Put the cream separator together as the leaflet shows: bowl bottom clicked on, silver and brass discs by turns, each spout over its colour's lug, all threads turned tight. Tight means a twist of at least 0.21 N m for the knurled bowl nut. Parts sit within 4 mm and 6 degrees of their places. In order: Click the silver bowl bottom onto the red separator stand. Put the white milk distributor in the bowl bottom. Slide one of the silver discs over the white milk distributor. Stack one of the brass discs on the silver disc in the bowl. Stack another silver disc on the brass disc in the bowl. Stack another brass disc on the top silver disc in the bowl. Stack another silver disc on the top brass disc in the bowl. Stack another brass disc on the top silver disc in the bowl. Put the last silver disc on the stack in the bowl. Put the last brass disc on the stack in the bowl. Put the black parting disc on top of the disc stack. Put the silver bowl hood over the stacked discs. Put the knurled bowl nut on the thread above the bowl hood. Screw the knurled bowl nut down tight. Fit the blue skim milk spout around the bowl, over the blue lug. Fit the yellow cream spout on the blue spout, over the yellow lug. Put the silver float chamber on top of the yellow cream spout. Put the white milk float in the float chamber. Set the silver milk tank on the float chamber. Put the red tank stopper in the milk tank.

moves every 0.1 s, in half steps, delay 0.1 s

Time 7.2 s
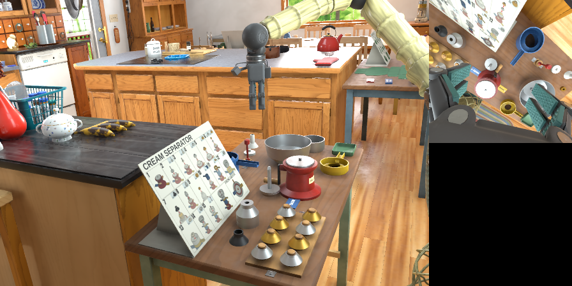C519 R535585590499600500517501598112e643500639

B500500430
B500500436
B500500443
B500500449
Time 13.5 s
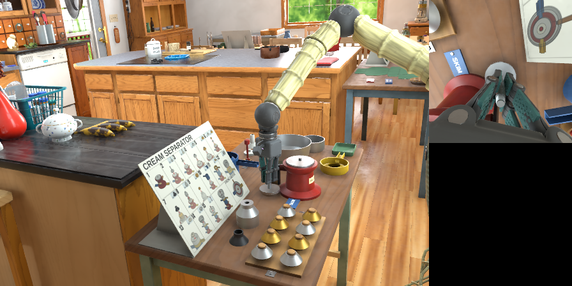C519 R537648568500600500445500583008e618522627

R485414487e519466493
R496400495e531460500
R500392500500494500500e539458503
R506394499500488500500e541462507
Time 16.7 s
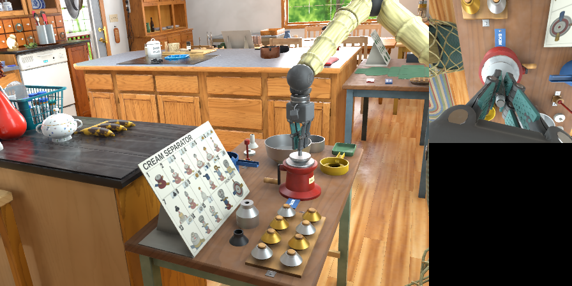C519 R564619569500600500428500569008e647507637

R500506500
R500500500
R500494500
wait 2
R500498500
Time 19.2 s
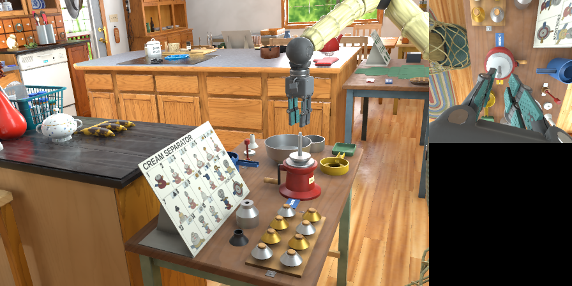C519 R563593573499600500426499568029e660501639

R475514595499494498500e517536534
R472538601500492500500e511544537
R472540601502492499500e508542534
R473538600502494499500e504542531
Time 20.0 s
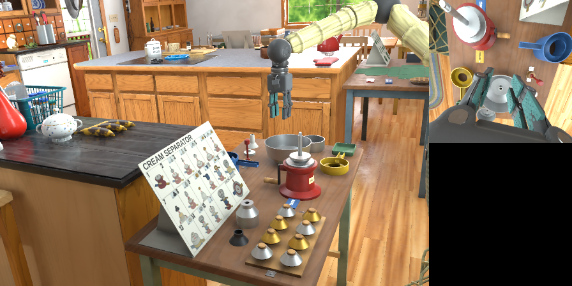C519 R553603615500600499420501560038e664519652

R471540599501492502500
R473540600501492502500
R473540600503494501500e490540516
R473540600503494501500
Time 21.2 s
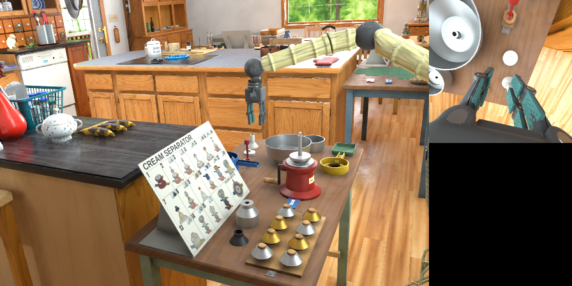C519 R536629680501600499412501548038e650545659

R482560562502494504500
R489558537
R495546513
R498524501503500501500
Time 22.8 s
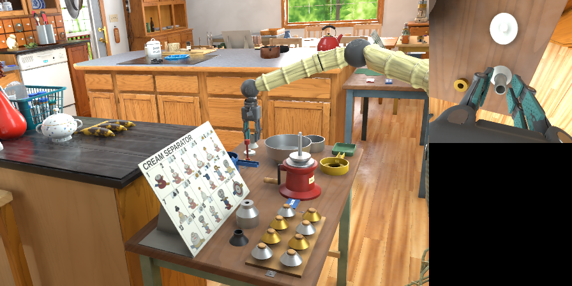C519 R533653692500600500411500545038e643559659

hold
hold
R499498498502500499471
hold
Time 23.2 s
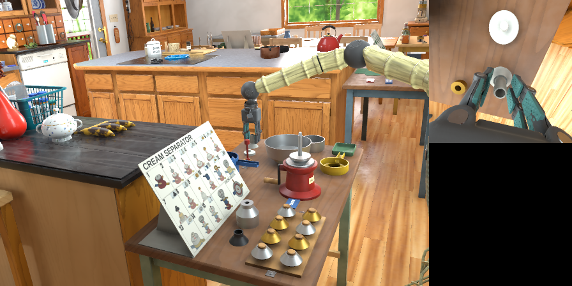C519 R533655692500600500411500545038e643559659

hold
R502498499
hold
hold
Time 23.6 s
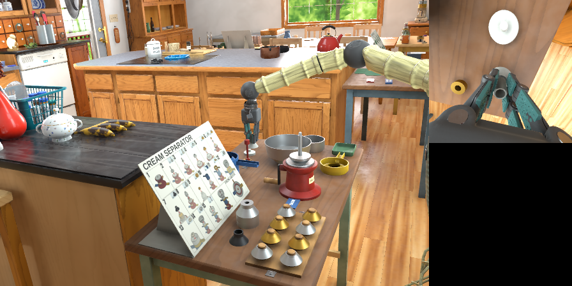C519 R533655692500600500411500545018e643559659

hold
hold
R500470491
R501442479
R500424455e522458500
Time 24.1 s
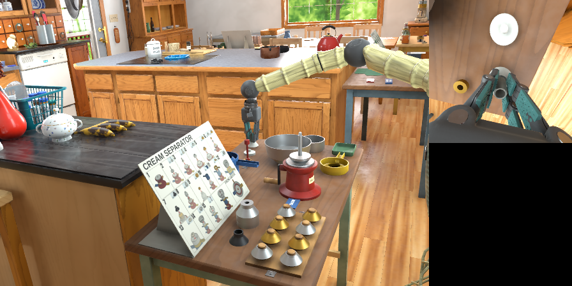C519 R533649690500600501411500545018e644555659

R501428430
R501436417
R502442410
R504446404e512458492
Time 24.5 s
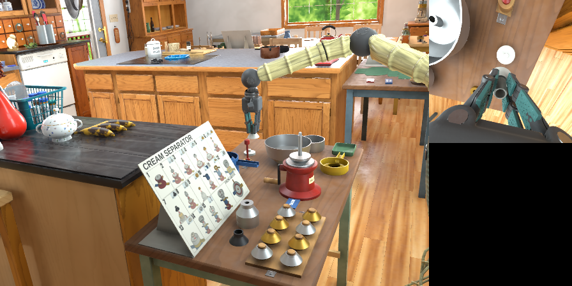C519 R534635674499600501411499545018e649544658

R503448403e512464492
R504450404
R506452403
R510450402
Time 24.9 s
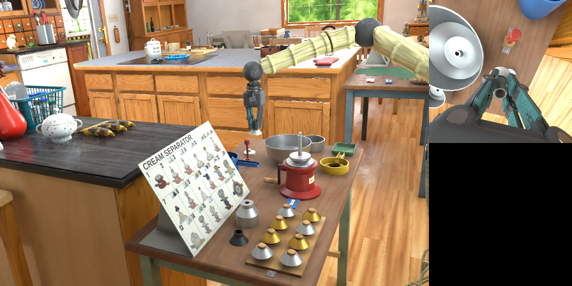C519 R534624653499600501411499545018e651535656

R511450401e506462486
R515450403e507466488
R518452404e506464486
R519450404e507460483
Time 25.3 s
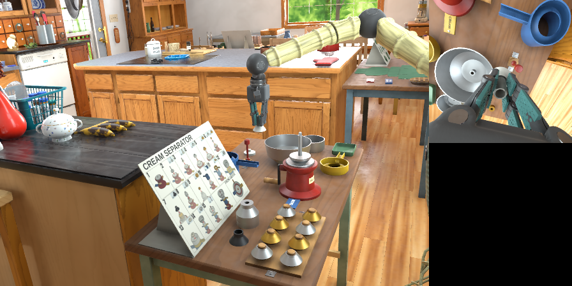C519 R538614633499600501411499545018e653527653

R524450404e506462481
R527450406e506462481
R528450408e509462482
R533450408e511460481
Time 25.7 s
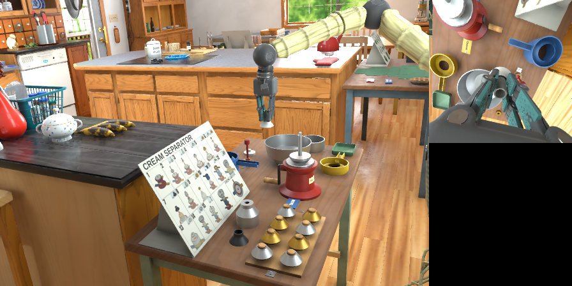C519 R543603612499600501411499545018e655518649

R538452410e511462481
R541450411e513462480
R542452413e512462479
R544454414e512464479
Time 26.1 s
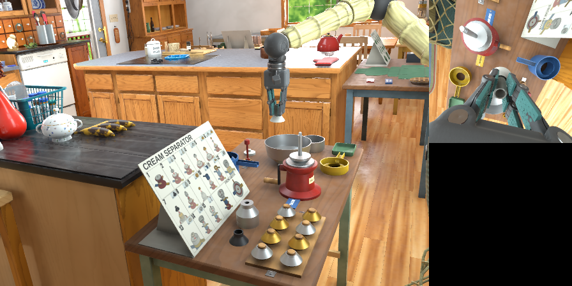C519 R552593593499600501411499545018e658509644

R545458411e511464477
R546474408e504468476
R545496411e496474478
R535532431e486490485
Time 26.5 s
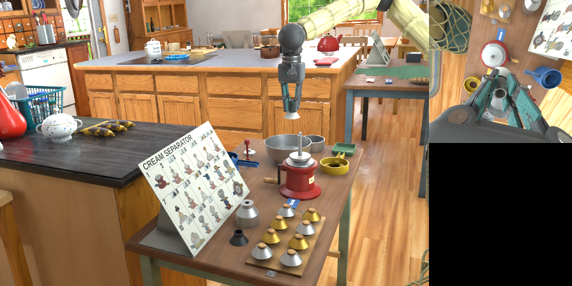C519 R561587574499600501411499545018e659502639

R522560458e477506494
R508566480e476516501
R501550493e482516504
R501526497e491510504
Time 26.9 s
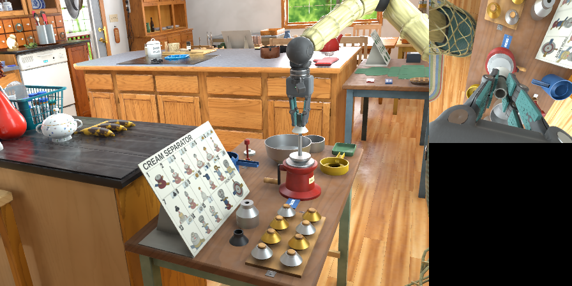C519 R564599569500600500411500545018e655504639

Re496502502
hold
hold
R500508500
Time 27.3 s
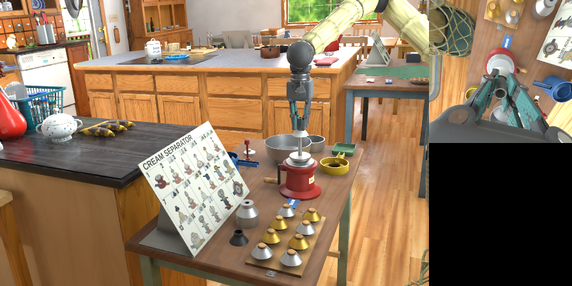C519 R564600568500600500411500545018e654504639

R500514500
R500518500
R500516500
R500514500
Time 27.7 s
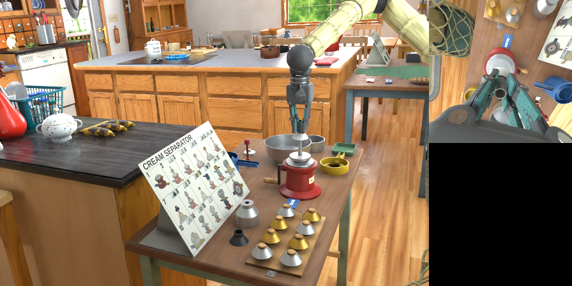C519 R564604569500600500411500545018e653505639

R500514500
hold
R499502498
hold
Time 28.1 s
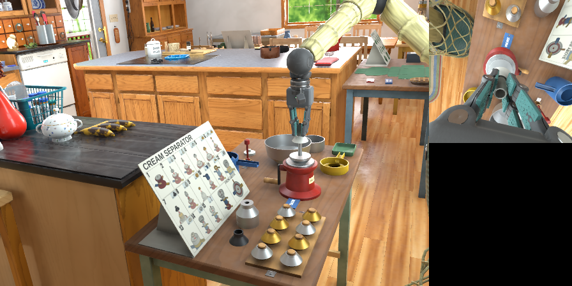C519 R564606569500600500411500545018e652505639

hold
R500526500e488514504
R500552500e478522506
R500560500e477522503
R500546500e480516501
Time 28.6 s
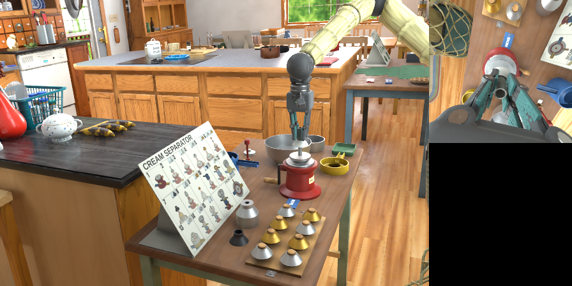C519 R564613569500600500411500545018e649509640

R501532497e485512501
R500522500e491508500
Re498504501
R500502500
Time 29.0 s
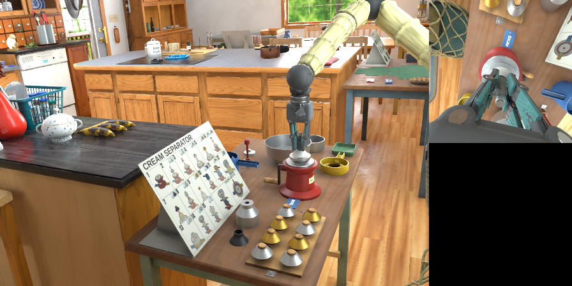C519 R564619569500600500411500545018e647511640

hold
hold
R499500498500500500516
hold
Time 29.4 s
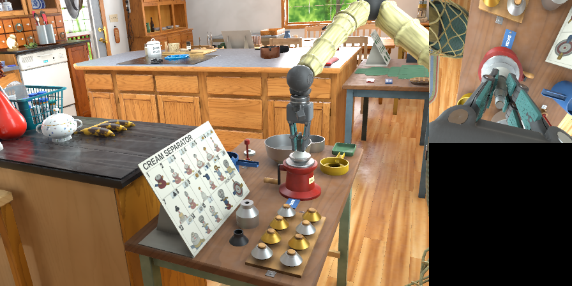C519 R564619569500600500411500545018e647510640

hold
hold
R502496499
R500472500
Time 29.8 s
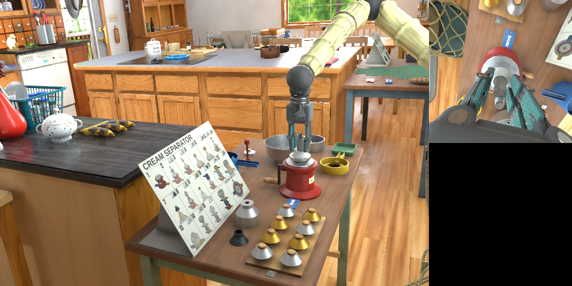C519 R564619569500600500411500545034e647510640

R499442498e521480497
R494420487e519472488
R485418469e505470478
R468446444e469474460
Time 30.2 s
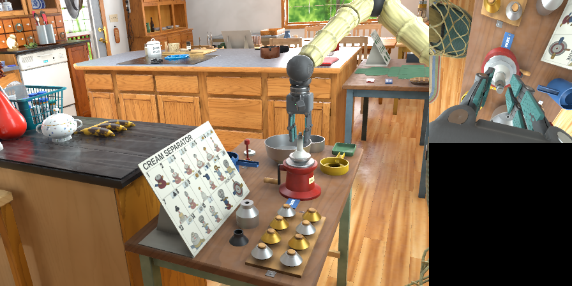C519 R563606567500600500411500545034e650505637

R457482421502500499532e435482445
R455522413e417494440
R461548417e416504443
R467564425e419514448
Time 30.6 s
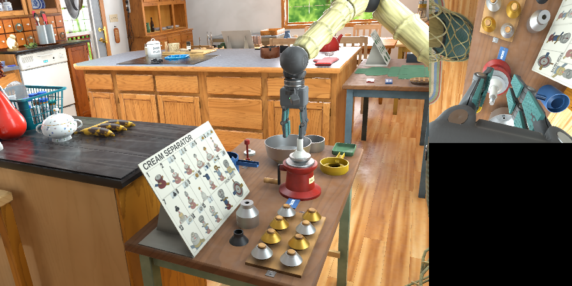C519 R555605551500600501411500545060e634503625

R472572429e422520449
R473578431e424524450
R476582434e427528451
R479584439499500503500e430532452
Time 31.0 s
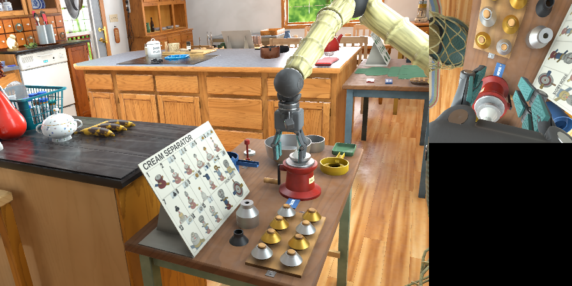C519 R548620536501600501411500545066e617508614

R482586444e432536453
R483586452e439538458
R487580464e449538465
R493566481
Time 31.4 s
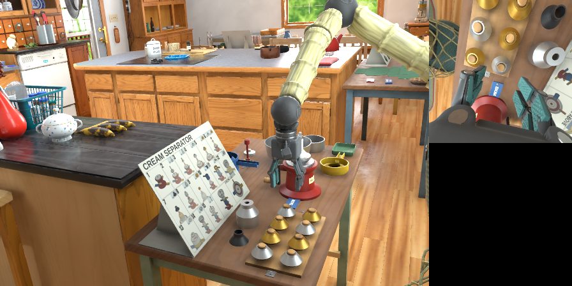C519 R544638524500600501410500545066e604516604

R498548492
R499524498
hold
hold
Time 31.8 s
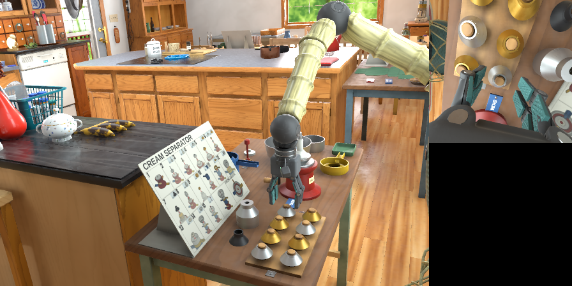C519 R544647522500600500411500545066e601519602

R502504499
R504512498
R504526498
R502536499e487522500
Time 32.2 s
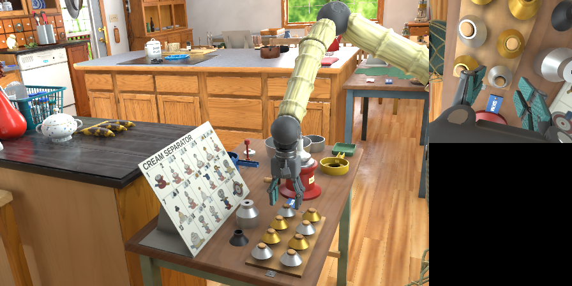C519 R544649522500600500411500545066e599520601

R500534500
R501526502
R500514500
hold
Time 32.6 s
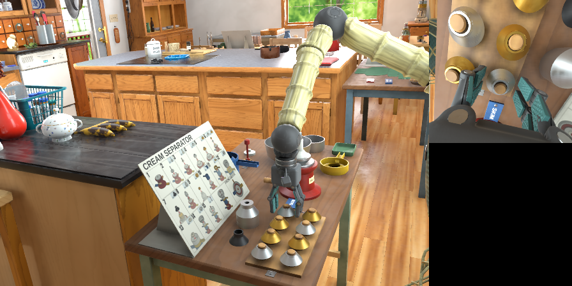C519 R544655522500600500411500545066e597523601

hold
R500498500498500501485
hold
R500500500500500500500
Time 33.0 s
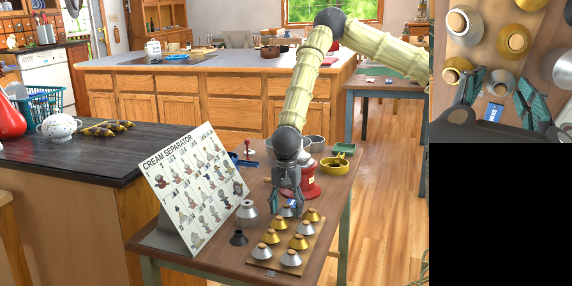C519 R544655522499600499411500545062e597523601

hold
hold
R500500500500500500496
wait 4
R500502500
hold
hold
R500470500
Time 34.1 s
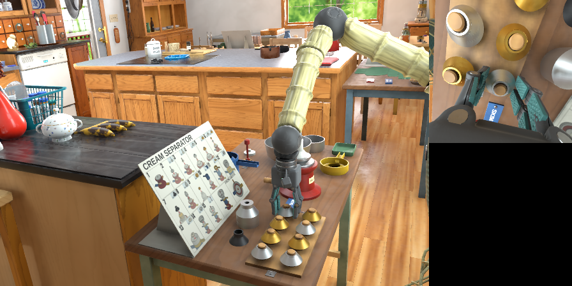C519 R544655522499600500411499545054e597523601

R501438502e527468514
R505410511e541458524
R511400522e553454534
R516400537e563454542
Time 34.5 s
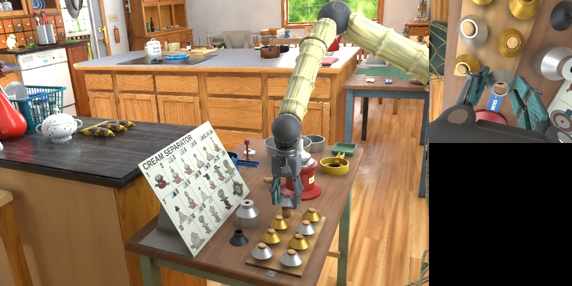C519 R545641524499600500410499545054e606514606

R522404549e570458552
R529412564e577464558
R532420574e582468562
R533428580e585476563
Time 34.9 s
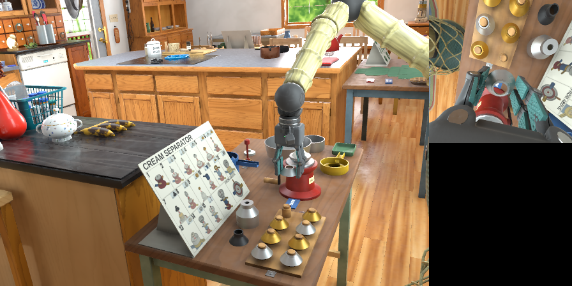C519 R550621535499600499411499545054e623506618

R533432582e586482562
R535436585e589486559
R538440586e590490556
R538450586e586498553
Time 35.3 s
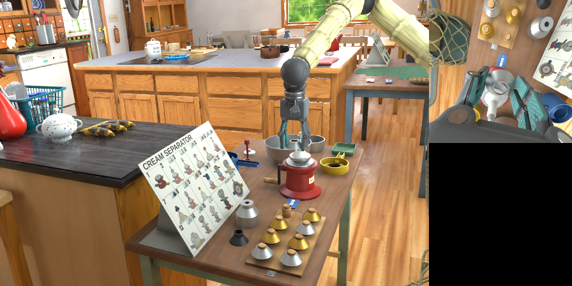C519 R557607553499600499411499545054e642503631

R533466580e575506548
R524496557
R513520531
R504520512
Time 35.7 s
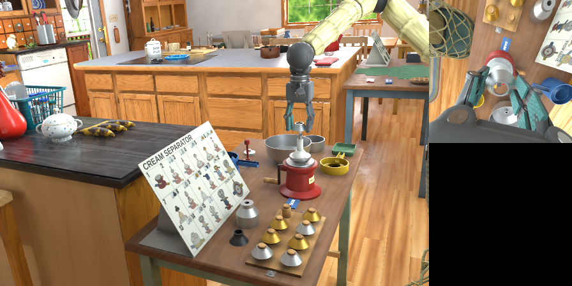C519 R564602568499600499411499545054e653505639

hold
R501500502
hold
hold
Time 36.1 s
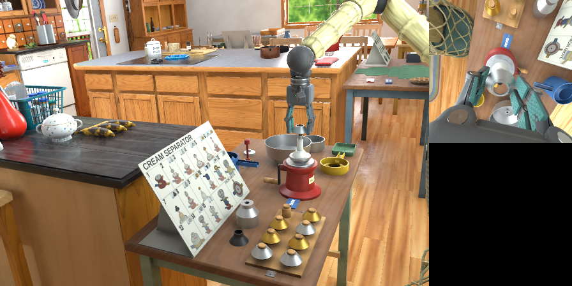C519 R564604569499600500411499545054e653505639

hold
R501516497
R502534499
R500548500
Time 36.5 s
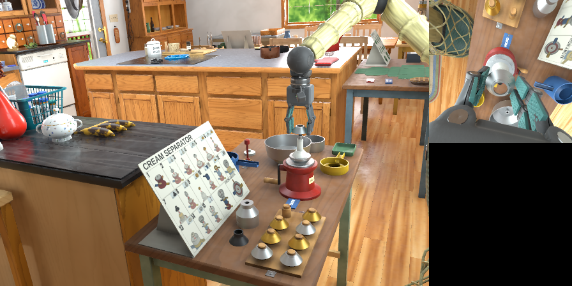C519 R564606569499600500411499545054e652506639

R500554500e477524507
R500560500
R500560500
R502552499
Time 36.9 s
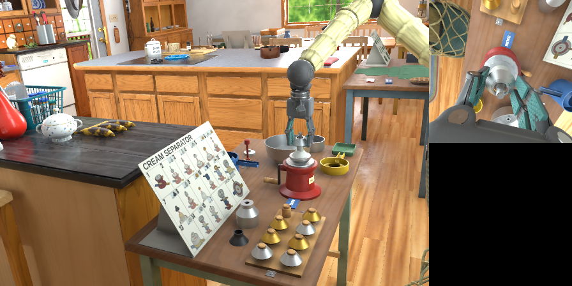C519 R564619569500600500411500545054e647510640

R501540497
R499522498
hold
hold
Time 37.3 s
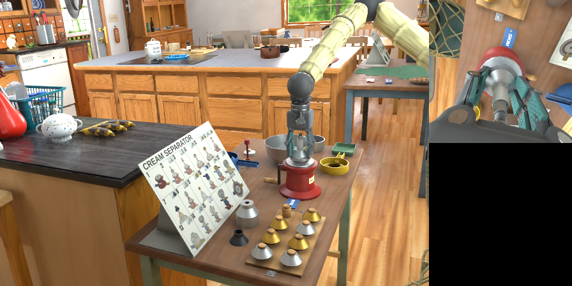C519 R564626569499600500411500545054e644512640

R500500500
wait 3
R500500500500500500512
hold
hold
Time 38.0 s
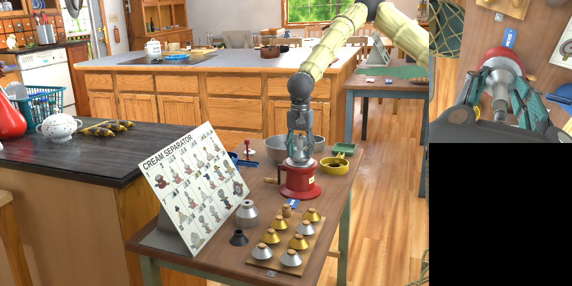C519 R564626569499600500411500545066e644512640

hold
R498490496
R496466493
R488454479
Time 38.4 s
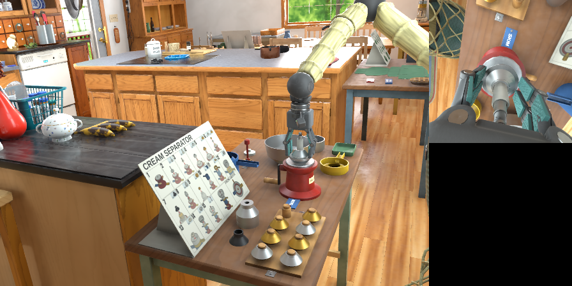C519 R564624568499600500411500545066e645510639

R470470448e464486467
R455498422e429494450
R452522412e415500440
R460532410e415504437
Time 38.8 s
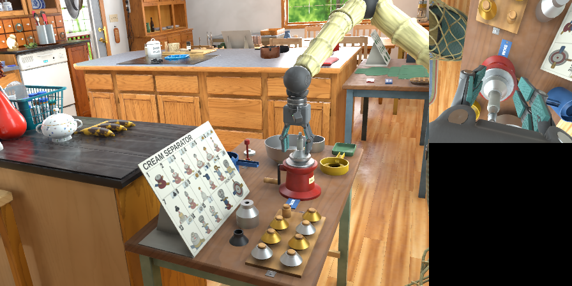C519 R557620556500600500411500545066e633508629

R476538410e422508436
R490540407e429506437
R507540405e440502438
R524540408e447500437
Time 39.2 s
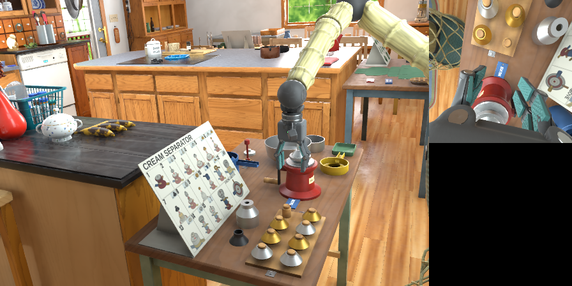C519 R553628537500600500411500545066e617509615

R536542411e452500439
R539546421e455502440
R534554434e455510444
R525558452e460516455
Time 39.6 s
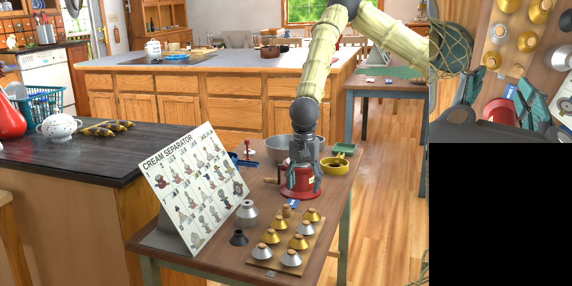C519 R560638518500600500411500545066e607510602

R514552473e469520468
R505538491e480518487
R502516499
R502504499
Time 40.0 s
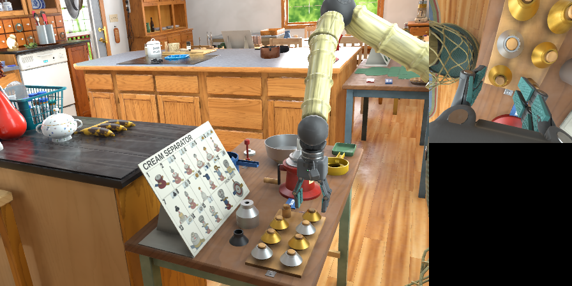C519 R562647513500600500411500545066e602513598

hold
hold
R500510500
R500520500
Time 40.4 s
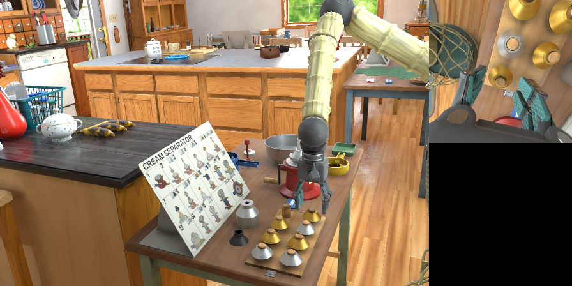C519 R562648513499600499411500545066e602513597

R499526498
R500526500503500501500
R500526500e487512491
R500522500
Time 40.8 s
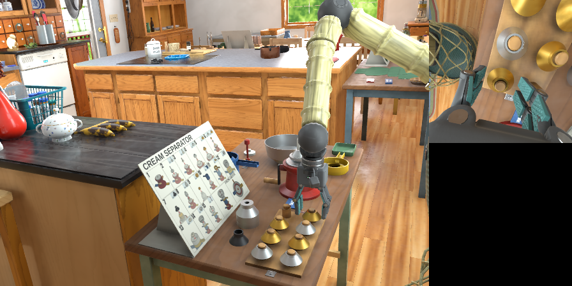C519 R562653513499600500410499545066e599515595

R500514500
hold
hold
R500498500500500500485
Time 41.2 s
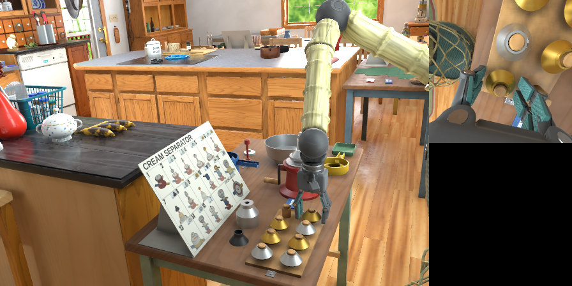C519 R562656513499600500411499545066e598516594

hold
hold
hold
hold
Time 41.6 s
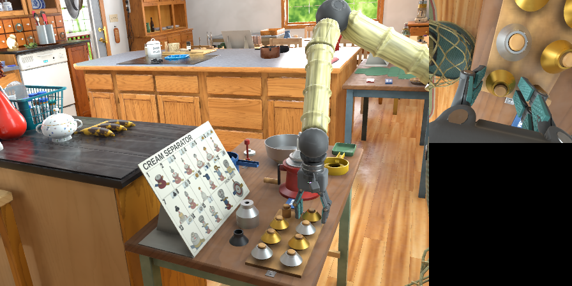C519 R562656513499600500411499545066e598516594

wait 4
R500500500500500500496
hold
hold
R500472500
